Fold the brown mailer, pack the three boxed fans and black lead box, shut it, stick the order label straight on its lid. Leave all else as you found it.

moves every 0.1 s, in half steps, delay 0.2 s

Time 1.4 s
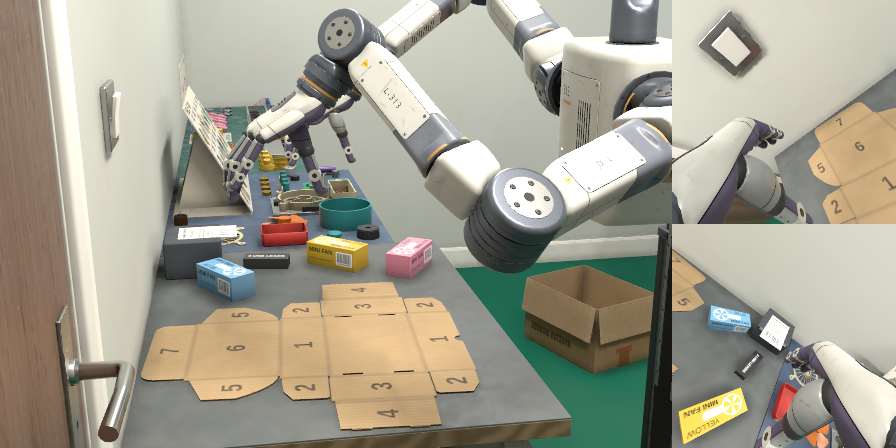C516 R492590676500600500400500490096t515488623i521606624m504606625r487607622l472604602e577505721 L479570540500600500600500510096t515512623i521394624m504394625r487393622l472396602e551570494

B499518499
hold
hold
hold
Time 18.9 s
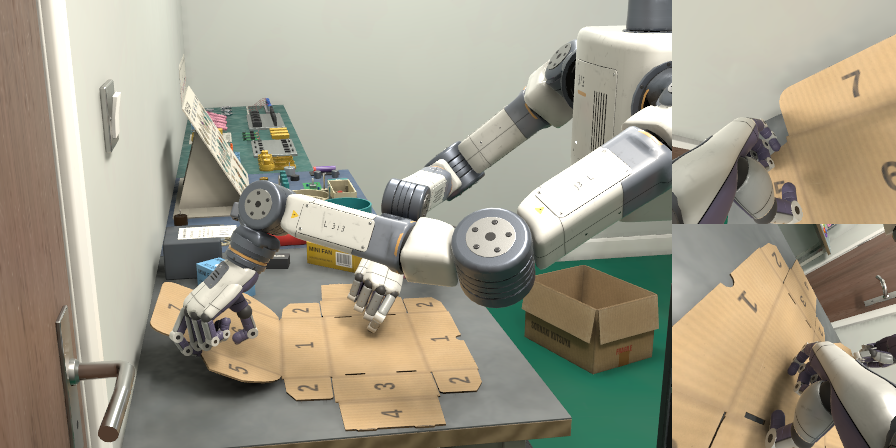C516 R511642592462593502492499400031t516515607i516578608m506543574r490540566l479539560e558600691 L457627542511599504591488539028t516482606i516422608m506456574r490460566l478461560e547585508

Ri499505502 L536462505
Rt503498503 L510478502502502492500i501509499
L470496499504506486500
L450514499507510480500
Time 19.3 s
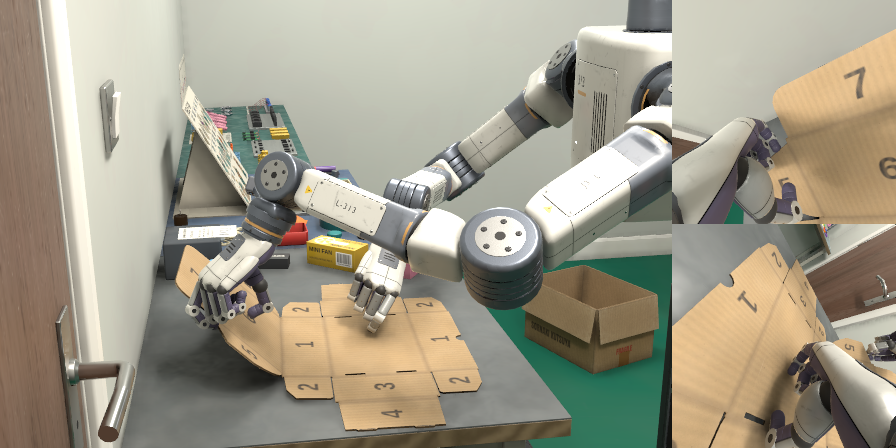C516 R511642592462593503492500400031t516515608i516578608m506543574r490540566l479539560e558600691 L461618541513599505591486538025t516482606i516427608m506456574r490460566l478461560e548583504

Rt503498502i499505501 L454524499509512476500i500503499
R500524504 L464530495509512476500i500499499
Rt502498502 L468532493509512476500i499495500
L474528495507510480500i499494501
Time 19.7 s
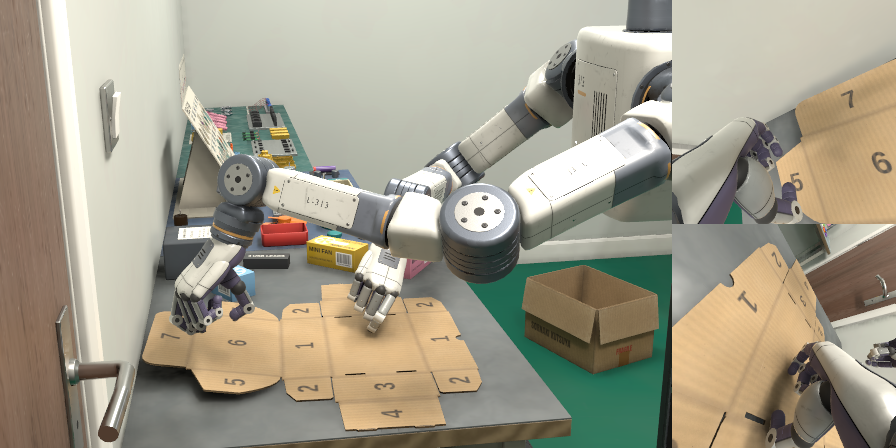C516 R511642592462593502492499400031t515515607i516579608m506543574r490540566l479539560e558600691 L454622541527596508591472531023t516482606i517431607m506456574r490460566l478461560e541576515

L484516500504506488500
hold
Rt502497503
Ri500503502 L498504496
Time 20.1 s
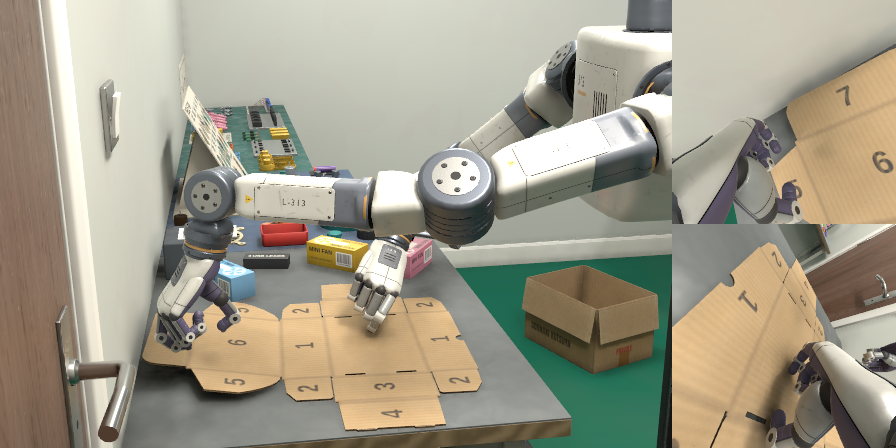C516 R511642592462593502492499400031t515516607i516580608m506543574r490540566l479539560e558600691 L452625541537592510589462525026t516482606i516425608m506456574r490460566l478461560e537569525

hold
L496506498
Ri500502502 L494528498496494514500
L492558498489486528500
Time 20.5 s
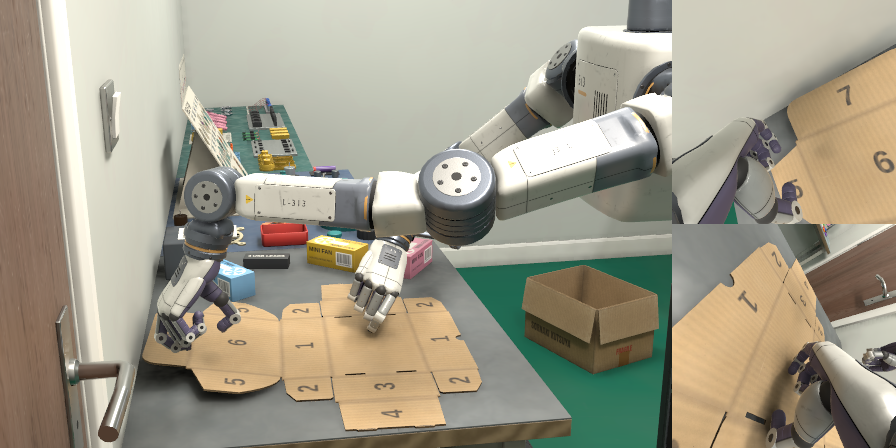C516 R511642592462593502492499400031t515515607i516580608m506543574r490540566l479539560e558600691 L451626541535593510589463526026t516482606i516425608m506456574r490460566l478461560e537570524

Rt502497503 L496576496489482534500
L496572500491484532500
Rt501497503 L498560502493490522500
L498546502
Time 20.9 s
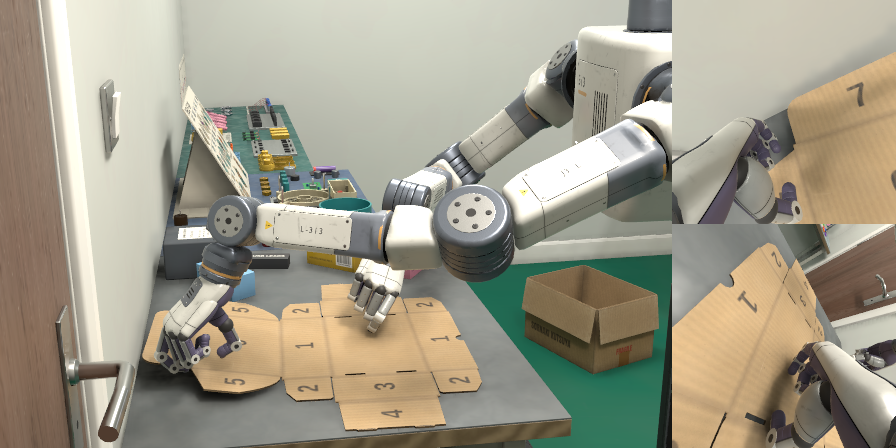C516 R511642592462593502492499400031t515515607i516579608m506543574r490540566l479539560e558600691 L450638540515599506591484537026t516482606i516425608m506456574r490460566l478461560e543583517

L504528504500498502500
Ri500502502 L510514506
L516510506
L516510506e506506484
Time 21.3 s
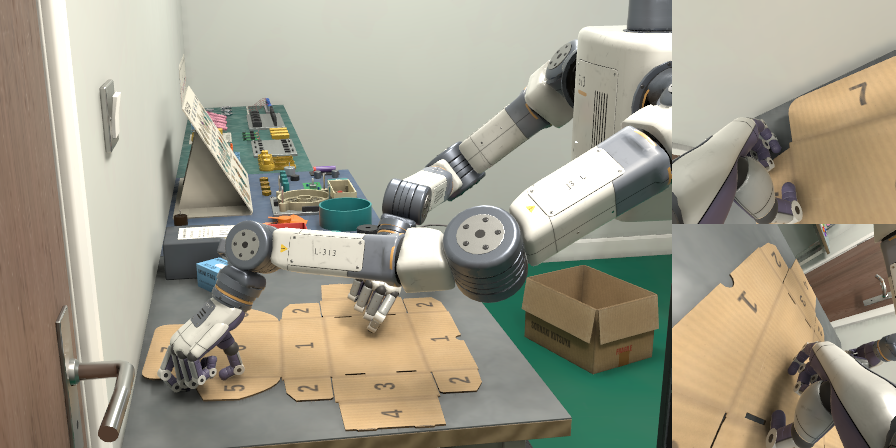C516 R511642592462593502491499400031t515515608i516579608m506543574r490540566l479539560e558600691 L452643541510599505591489539026t516481606i516425607m506456574r490460566l478461560e546587516

L512494504
L508472500i500500501
L508454500t500497500i500505499m500500499r500500499l501500499
L512446500t500496499i501507498m500500497r500500497l501500498
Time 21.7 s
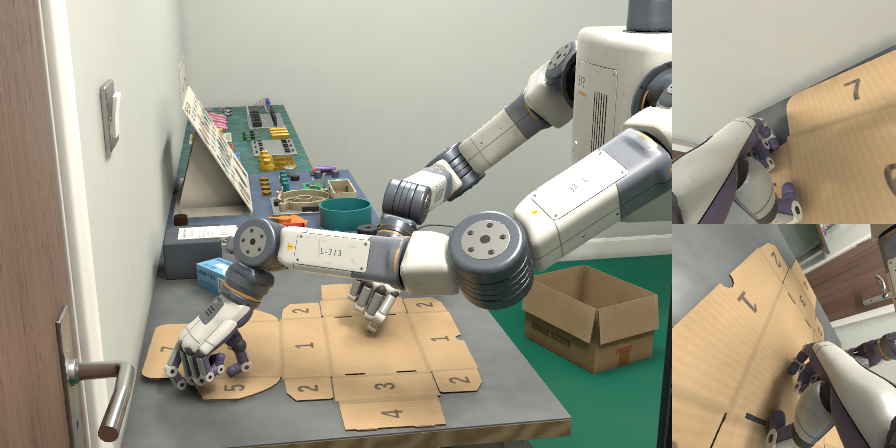C516 R511642592462593502492499400031t515515608i516579608m506543574r490540566l479539560e558601691 L453640542510599505591489539029t516481606i516420608m506456574r490460566l478461560e546587513

L516448500l501500497
Ri500502501 L520450501m500500497r500500497
Rt500498502 L524454503m500500497r500499498l500499498
L528456503m500500498
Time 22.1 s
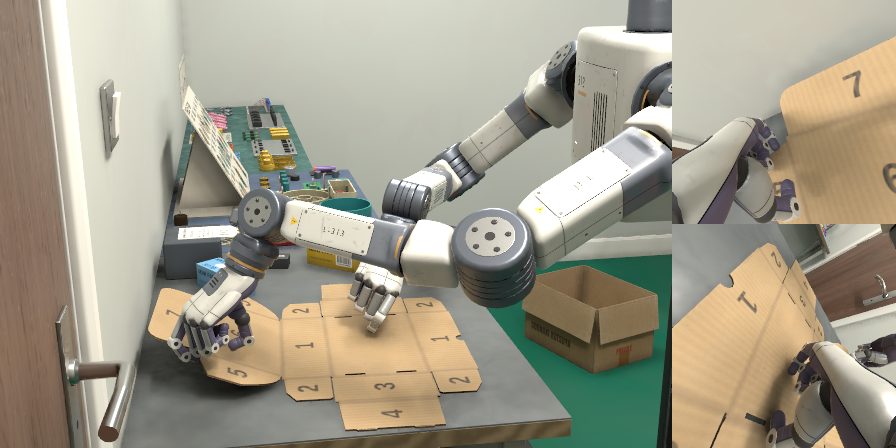C516 R511642592462593502492499400031t515515608i516579608m506543574r490540566l479539560e558601691 L457628541510599505591489539024t516478605i516422607m506456571r490460563l479461557e547585508

L532458503r500499499
L534460503
L504476500502504492500
L464498497504506484500t500499500i500505499m500500499r500500499l500500499
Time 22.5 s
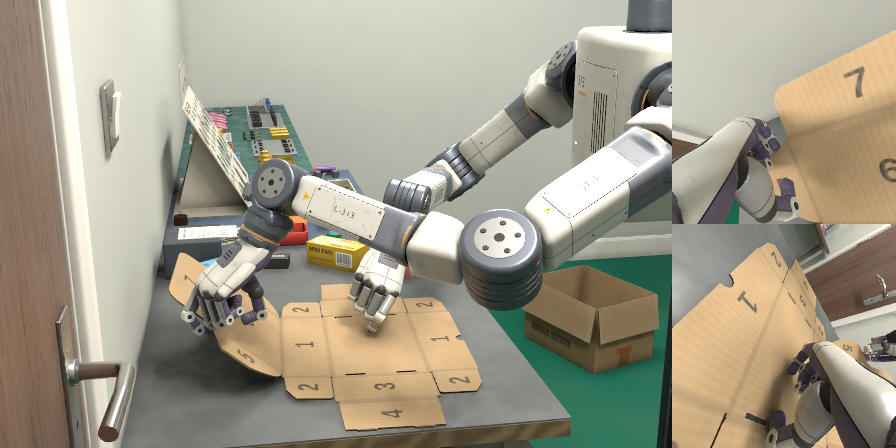C516 R511642592462593502491499400031t515515607i516579608m506543574r490540566l479539560e558601691 L463619542510599505591489539023t516477605i516422607m506456569r490459562l479460556e548584504

L448516497507510478500t500498500i500505499m500500498r500500498l500500498
Ri500501502 L454526497507512476500t500504501i500500501m500500505r500500502l500500502
L464530493509512476500l500500503
L468532493509512476500
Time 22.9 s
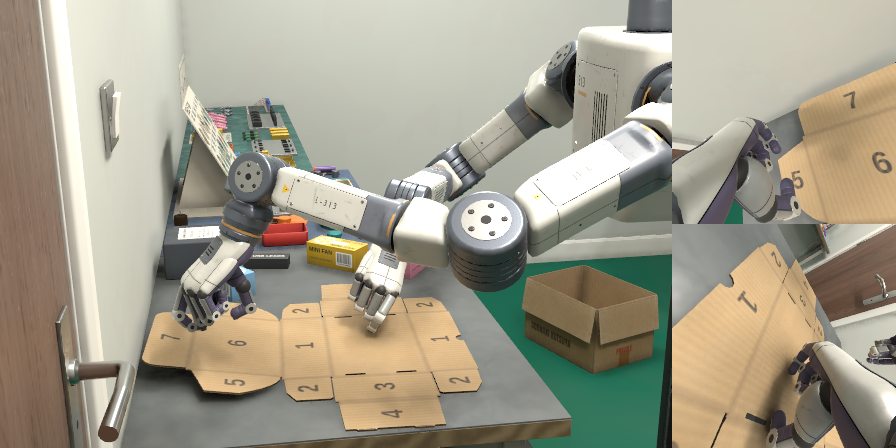C516 R511642592462593502491499400031t515515607i516579608m506543574r490540566l479539560e558601691 L455622541526596508591473532022t516478606i516426607m506457571r490459562l479460556e542578512

L476524495506510482500m500500502r500500502l500500502
L488514500r500500502
hold
Ri500501501 Lr500501501l500501501
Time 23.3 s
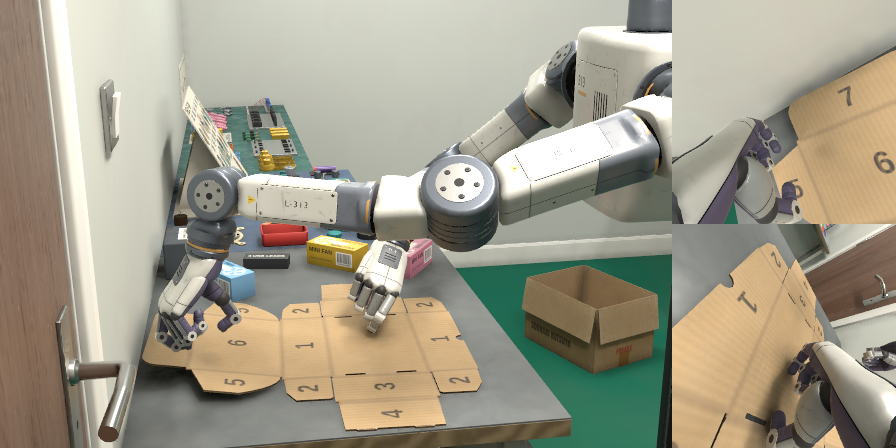C516 R511642592462593502491499400031t515515607i516579608m506543574r490540566l479539560e558601691 L452625541536593510589463526025t516481606i516425608m506457574r490459565l478460559e537570523

L496504498r500501501
hold
Ll501500500
Rt501499502 L496512500498496504500
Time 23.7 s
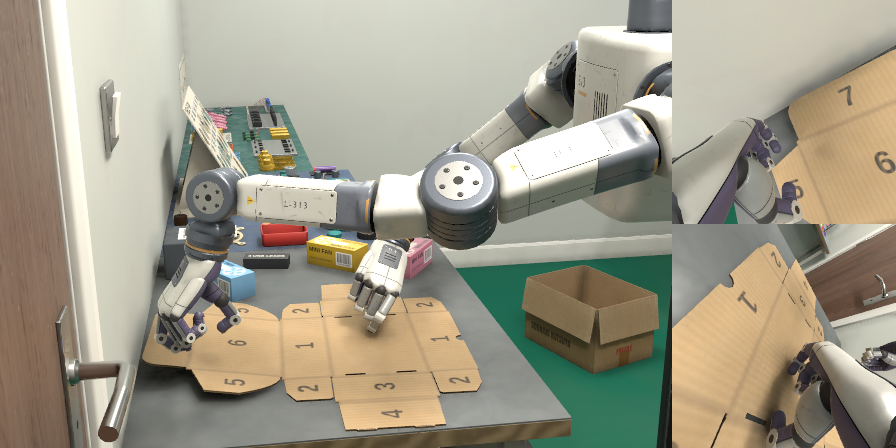C516 R511642592462593502491499400031t515515607i516579608m506543574r490540566l479539560e558601691 L452625540535593510589463526025t516481606i516425608m506457574r490460566l478461560e537571523

L494548498491488522500
L494586498487480538500e541580451
L498592500489482536500e539572461
L500572504493490522500
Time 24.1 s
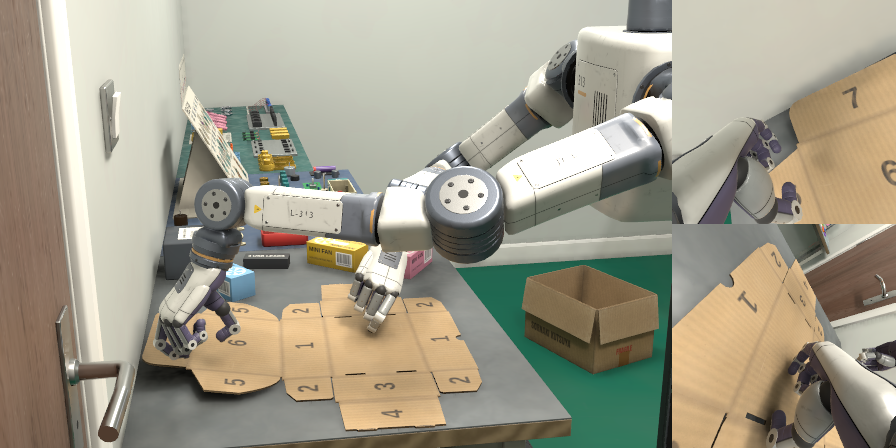C516 R511642592462593502491499400031t515515607i516579608m506543574r490540566l479539560e558601691 L451636540518598506591481536025t516481606i516425608m506457574r490460566l479461559e541579518

Ri500500502 L504542506
L510520508
L514510506
L516508504
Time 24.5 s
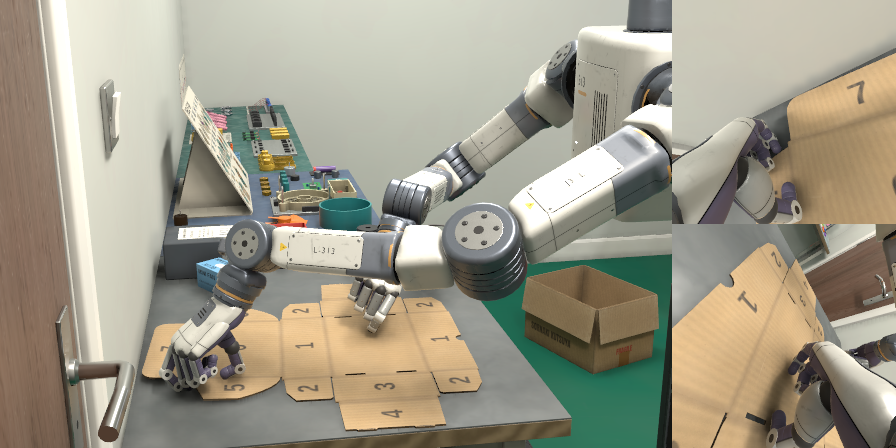C516 R511642592462593502491499400031t515515607i516579608m506543574r490540566l479539560e558600691 L451643541511599505591488539025t516481606i516425607m506457574r490460566l479461559e545586515

L512490502
Ri500500501 L510470500i500504500
L508452500i500507499
L512448500i500508499
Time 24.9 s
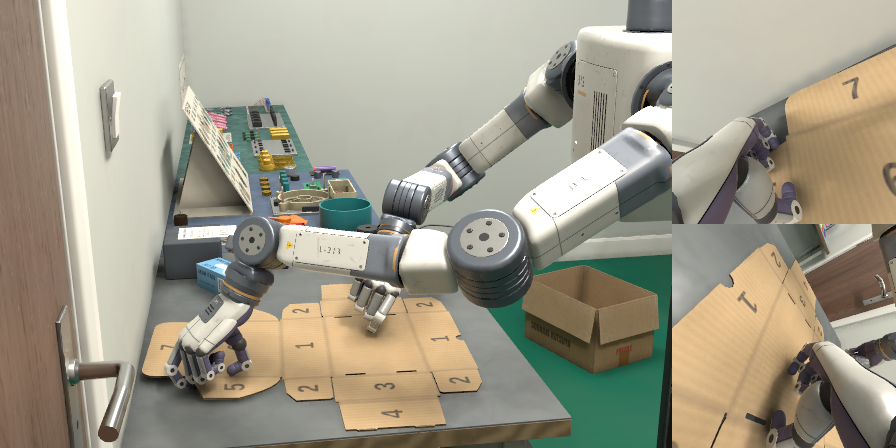C516 R511642592462593502492499400031t515515607i516579608m506543574r490540566l479539560e558600692 L453639542511599505591488539028t516481606i516419608m506457574r490460566l479461559e546586513

L518448500i501509499
L522452501i501509499
L526454501i501509499
L530456503500500498500i501509499
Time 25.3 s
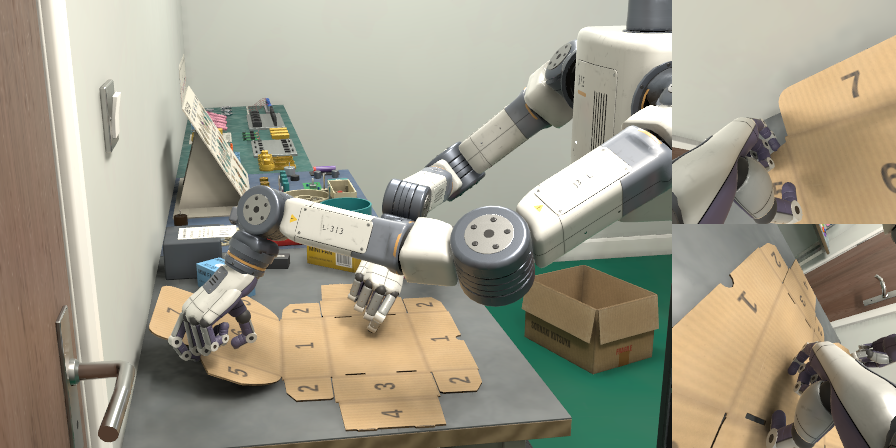C516 R511642592462593502492499400031t515515607i516579608m506543574r490540566l479539560e558600691 L457627542511599505591488539027t516481606i516422608m506457574r490460566l479461559e546584508

L534458503
L532464505i501508498e507490474
Ri500499501 L500482502502504490500
L462502499504508484500
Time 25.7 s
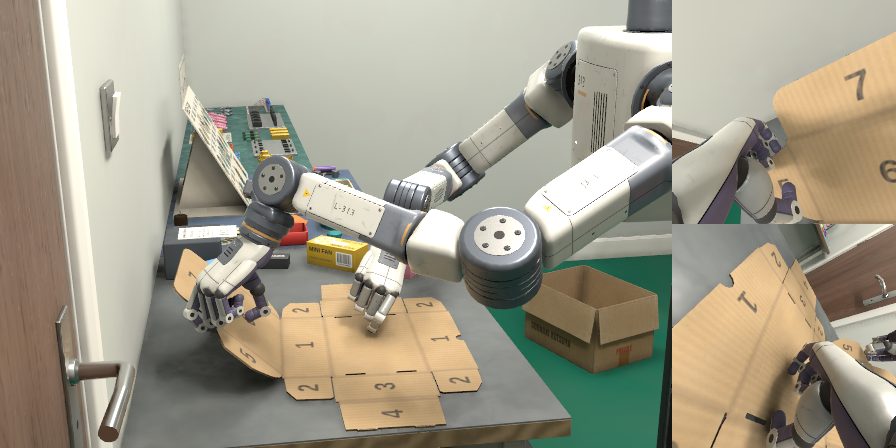C516 R511642592462593502492499400031t515515607i516579608m506543574r490540566l479539560e558600691 L462619542510599505591489539026t516481606i516425608m506457574r490460566l479461559e548583503

L448518497509510478500i500504499
L456528497509512476500
L466532495509512474500i499497501
L468532493509512476500i499495501
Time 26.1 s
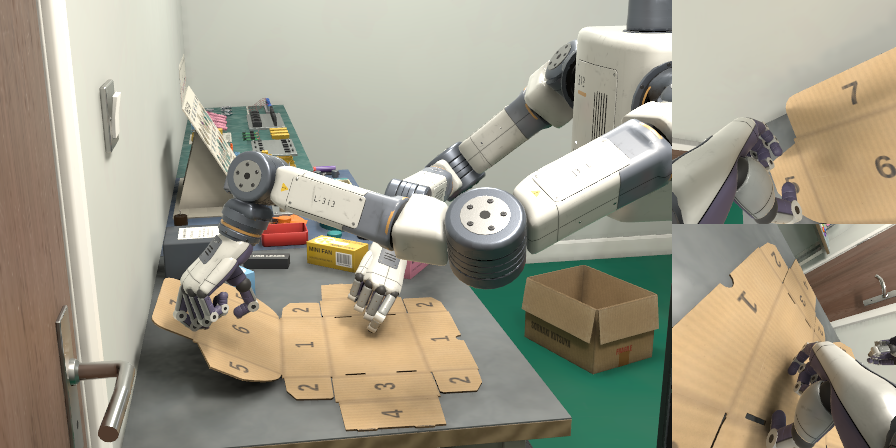C516 R511642592462593502492499400031t515515607i516579608m506543574r490540566l479539560e558601691 L456621541524597508591475533023t516481606i517431606m506457574r490460566l479461559e542577511

L478522495506508482500i499495501
L488512500502504492500
hold
Li500499500
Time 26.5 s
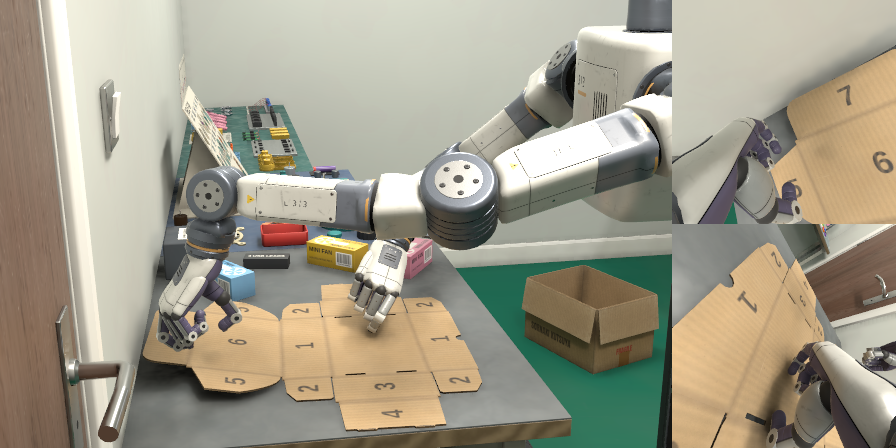C516 R511642592462593502492499400031t515515607i516579608m506543574r490540566l479539560e558601691 L452625541536592511589462526025t516481606i516426607m506457574r490460566l479461559e537569523

hold
L496514496
L494544488
L494572484
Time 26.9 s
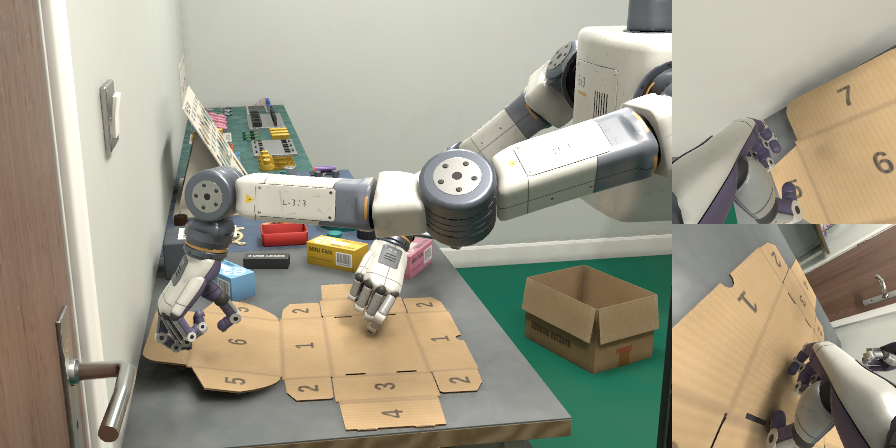C516 R511642592462593502492499400031t515515607i516579608m506543574r490540566l479539560e558601691 L452626540536593511589462526026t516481606i516425608m506457574r490460566l479461559e537570523

L500574486
L508558490500500502500
L520532499
L528506505i500501500
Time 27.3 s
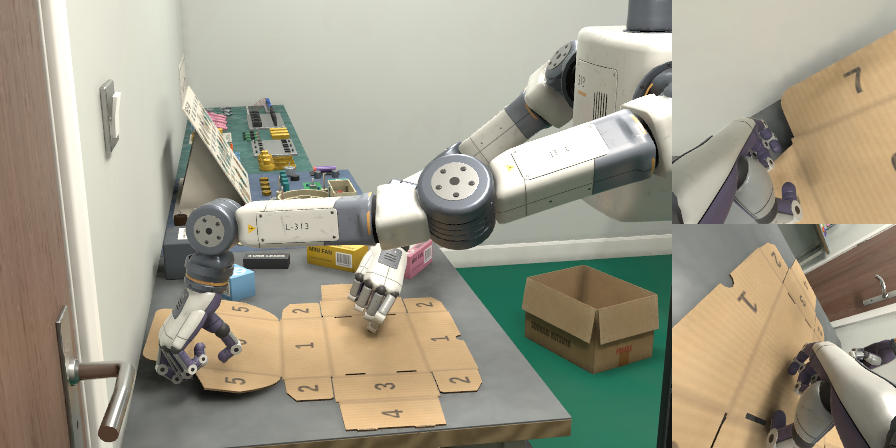C516 R511642592462593502492499400031t515515607i516579608m506543574r490540566l479539560e558601691 L453638538536593511589462526026t516481606i516425608m506457574r490460566l479461559e538574525

L522472505500504500500t500499500
Ri501499502 L512456502500506500500
L508456500500508500500t500494499i501507498m500500499r500500499l500500499
L508466500500510502500t501489498i502512496m500500497r500500497l500500497
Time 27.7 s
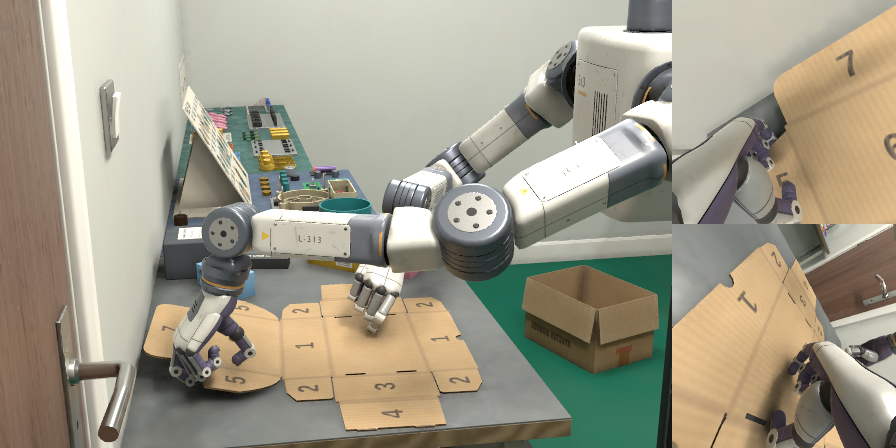C516 R511642592462593502492499400031t515515607i516579608m506543574r490540566l479539560e558600691 L458633538535593509590464524025t516480606i516424608m506457574r490460566l479461559e542579516

Rt502500502 L506474498500510502500t502484495i503517493m500500497
L508480500498510502500t501489497i502513495m500500497r500500497l501500497e507494474
L508482500498510502500t501492498i502512495m500500497r500500497l501499498e507496476
L510484502500510504500t500499501i501506497m500500497l501499498
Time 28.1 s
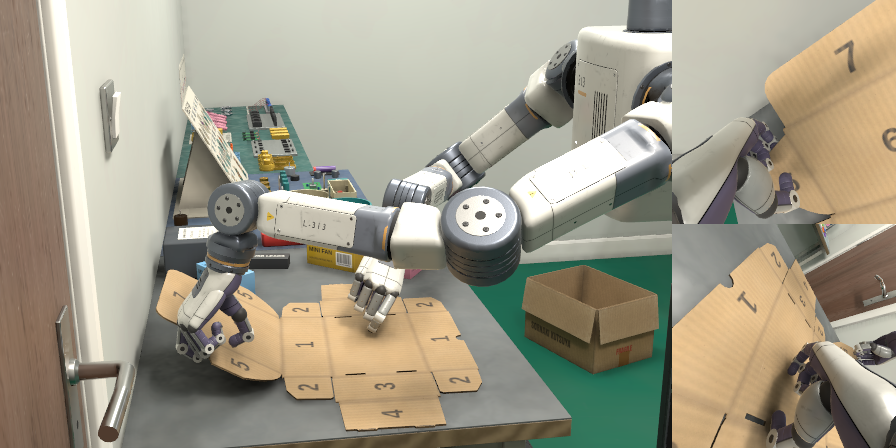C516 R511642592462593502492499400031t515515608i516579608m506543574r490540566l479539560e558600692 L459627538533594506592466518005t517465603i518434606m506457569r491460562l479461556e543578511

L508488502500510504500t500499500i501507496m500500497r500500497l500500498
L508492502500510506500t500502500i501503498m500500497l500500498
L506492502500512506500t500499499i501505498m500499498r499500497l500500498
L506492502500510506500t500501500i500502499m500499498r499499497l500500498
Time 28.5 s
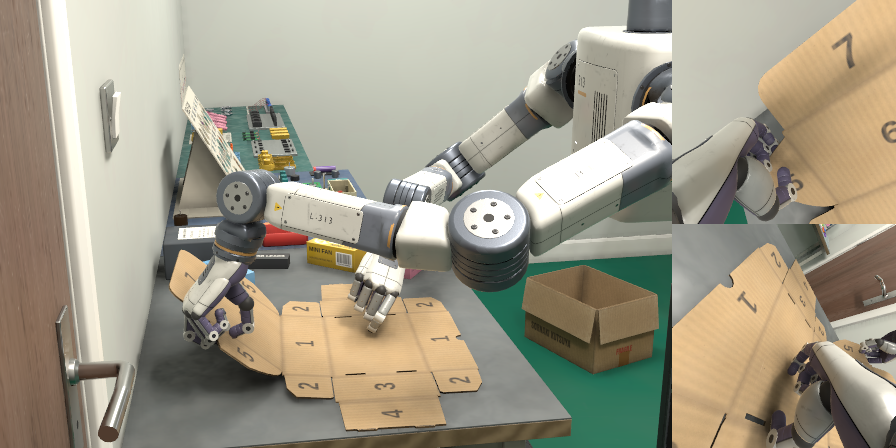C516 R511642592462593502492499400031t515515608i516579608m506543574r490540566l479539560e558601691 L461624537530595503595470512002t518464603i518438604m506457564r491460559l479460553e545579506

L504492504500508506500t500499499i500504498m500499499l500499498
Ri501500501 L504494504500504506500t500502500i500501499m500499499r500499498l500499498
L504494502500502506500t500499499i500503498m500499499r500499499
L504492502500500506500t500498499i500504498m500499500r500498499l500499499
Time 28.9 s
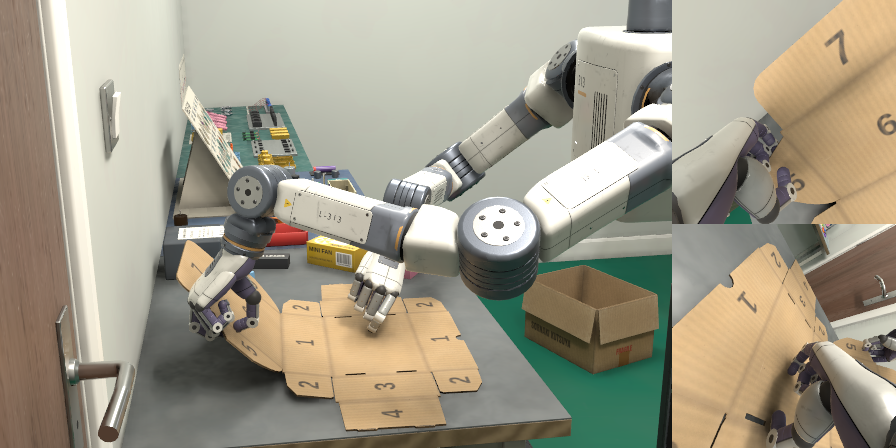C516 R511642592462593502492499400031t515515608i516579608m506543574r490540566l479539560e558601692 L462622537526597502596474508002t518464602i518439604m506456562r490459556l479459551e547580503

L504488500500500506500t501490497i502515495
L512478500500500506500t502487496
L532458503500500514500t502488496i502512496
L554440505499500520500t502486494i502512495
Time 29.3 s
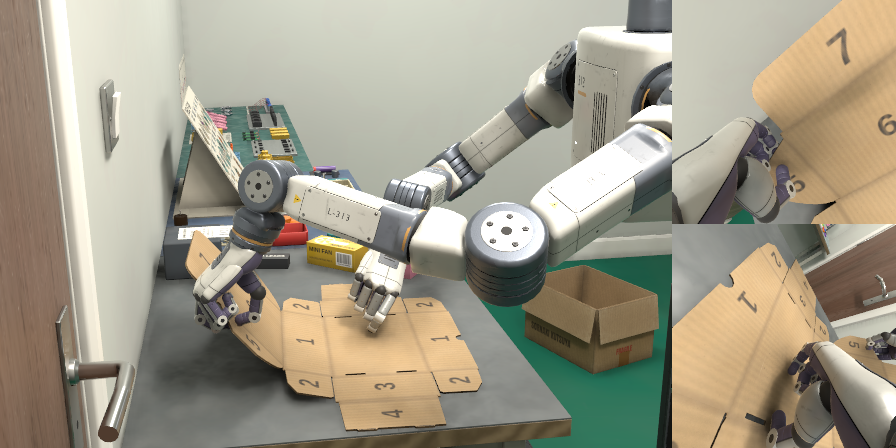C516 R511642592462593502492499400031t515515607i516579608m506543574r490540566l479539560e558601691 L465618537521598501597479508000t518461603i519444604m506455562r490458556l478458550e549581499

L572436506497502524500t502486492i502513493
L580442506497502526500t502485491i502514492
L584454508499500522500t502484489i502515491e550504441
L586464506499500520500t502483489
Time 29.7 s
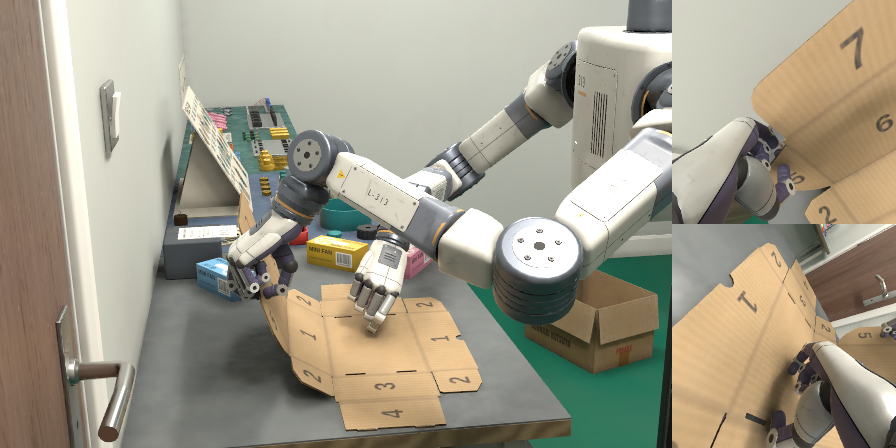C516 R511642592462593502492499400031t515515607i516579608m506543574r490540566l479539560e558601691 L479606539503600500600497508000t518460605i520445606m506455562r490458556l478458550e558583487

Rt502500502 L590474506498500516500i503515491
L592484507498500514500
L592496507500500514500
L590508506500502514500t502482487i503515490
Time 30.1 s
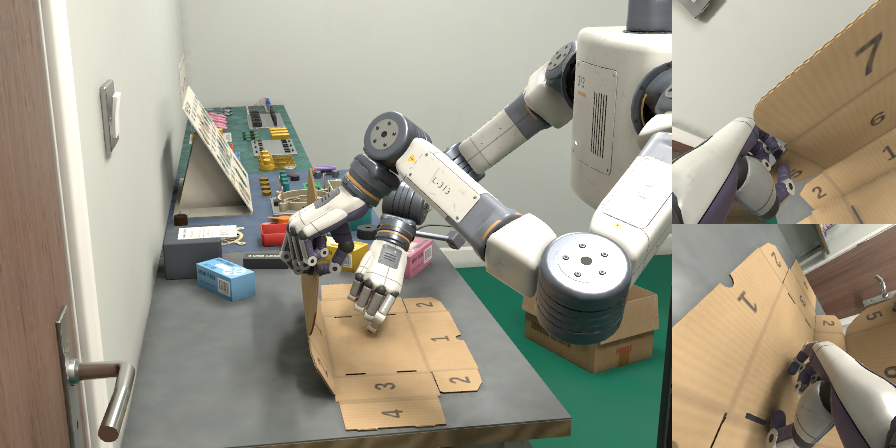C516 R511642592462593502492499400031t515515607i516579608m506543574r490540566l479539560e558601691 L495601540492600499599508508000t518460606i519446606m506455562r490458556l478458550e568585478

Ri500499501 L588516506500502512500
L562516504500500508500
L488500498500500492500
R498522504 L416484494501500478500e439478528
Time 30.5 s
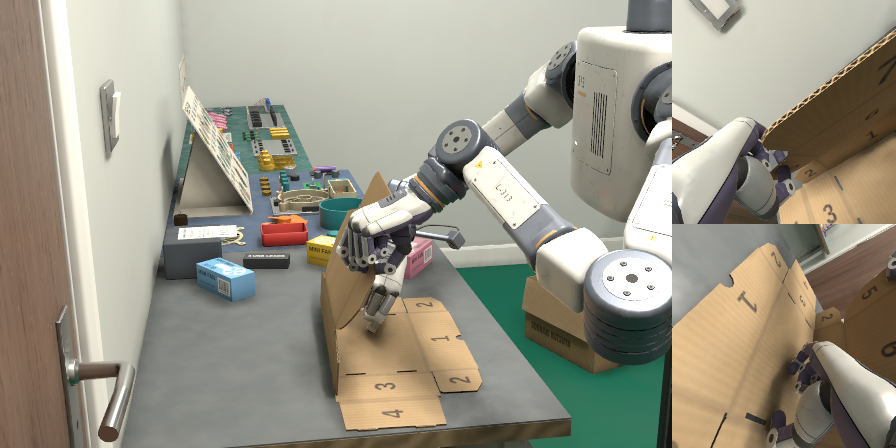C516 R511642592462593502492499400031t514515607i516579608m506543574r490540566l479539560e558601691 L512603541481598499598519508000t518460607i519445606m506455562r490458556l478458550e579588472

L376484493503500470500e419470544
R498524504 L380498493503500470500t502487492i502510495
Ri500498501 L402508495503502476500t500497499i500503499
L424512498502502482500t500502501i500499500
